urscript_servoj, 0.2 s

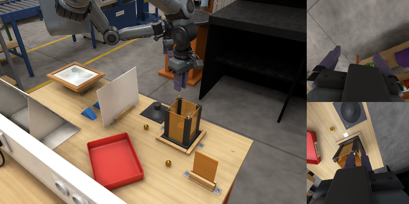R joints -23 126 0 114 -51 20 12, 392 -469 201, 0 1 -100, 89 46 0, 20. L joints 22 -1 -4 80 3 -102 2, 556 213 2, 0 0 -100, 0 -100 0, 94. Torso joints 465. Base. Camera 106 -1183 684, 20 78 -59, 97 -25 -1
servoj([-0.4047, 2.2026, -0.0070, 1.9941, -0.8952, 0.3413, 0.2013]) # right
rq_move(201) # right
servoj([0.3893, -0.0203, -0.0740, 1.3931, 0.0476, -1.7824, 0.0295]) # left
rq_move(0) # left
set_torso([0.465])
set_base([0.000, 0.000, 0.0000])

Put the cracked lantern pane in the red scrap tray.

servoj([-0.4281, 2.2502, -0.0276, 1.8632, -0.8785, 0.4343, -0.0357]) # right
servoj([0.3891, -0.0197, -0.0747, 1.3935, 0.0476, -1.7832, 0.0300]) # left
set_base([0.000, 0.000, 0.0001])
